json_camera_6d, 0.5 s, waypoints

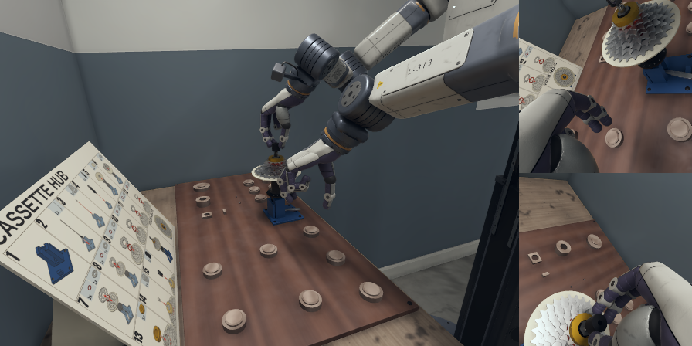R 42 -79 695, 3 94 35, -71 -22 67, 16, tips 14 29 124, 24 61 125, 7 59 126, -10 42 59, -22 40 53. L 102 54 561, 5 94 34, 85 14 -51, 61, tips 15 -8 124, 24 -85 125, 6 -85 125, -10 -40 66, -21 -39 60. Base. Camera 1210, -5 -94 -34
{"right": {"position": [0.042, -0.079, 0.695], "rotation": [-0.708, 0.270, -0.653, -0.706, -0.225, 0.672], "gripper": 0.016, "thumb": [0.014, 0.029, 0.124], "index": [0.024, 0.061, 0.125], "middle": [0.007, 0.059, 0.126], "ring": [-0.010, 0.042, 0.059], "little": [-0.022, 0.040, 0.053]}, "left": {"position": [0.102, 0.054, 0.561], "rotation": [0.532, -0.310, 0.788, 0.845, 0.143, -0.515], "gripper": 0.061, "thumb": [0.015, -0.008, 0.124], "index": [0.024, -0.085, 0.125], "middle": [0.006, -0.085, 0.125], "ring": [-0.010, -0.040, 0.066], "little": [-0.021, -0.039, 0.060]}, "base": [0.000, 0.000, 0.000]}

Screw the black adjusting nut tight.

{"right": {"position": [0.042, -0.079, 0.695], "rotation": [-0.195, 0.344, -0.919, -0.980, -0.038, 0.194], "gripper": 0.026, "thumb": [0.015, 0.026, 0.124], "index": [0.024, 0.067, 0.126], "middle": [0.007, 0.067, 0.125], "ring": [-0.010, 0.040, 0.063], "little": [-0.021, 0.038, 0.058]}, "left": {"position": [0.102, 0.054, 0.560], "rotation": [0.532, -0.311, 0.788, 0.845, 0.143, -0.515], "gripper": 0.062, "thumb": [0.015, -0.008, 0.124], "index": [0.023, -0.085, 0.125], "middle": [0.006, -0.085, 0.126], "ring": [-0.010, -0.041, 0.065], "little": [-0.021, -0.039, 0.060]}, "base": [0.000, 0.000, 0.000]}
